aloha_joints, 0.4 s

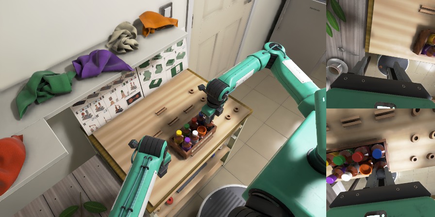R joints 91 32 -87 120 -88 93 -92, 453 -74 129, 0 -1 -100, 1 -100 1, 23. L joints 133 68 -124 133 106 -85 60, 406 305 184, 0 0 -100, 1 -100 0, 80. Torso joints 554. Base. Camera 163 466 953, 47 -40 -79, -68 -74 -3
[2.326, 1.180, -2.161, 2.315, 1.849, -1.481, 1.047, 0.73, 1.592, 0.552, -1.523, 2.101, -1.531, 1.617, -1.599, 0.21, 0.554, 0.000, 0.000, 0.000]

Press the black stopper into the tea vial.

[2.325, 1.180, -2.162, 2.315, 1.848, -1.480, 1.047, 0.73, 1.584, 0.551, -1.529, 2.100, -1.542, 1.612, -1.598, 0.11, 0.554, 0.000, 0.000, 0.000]
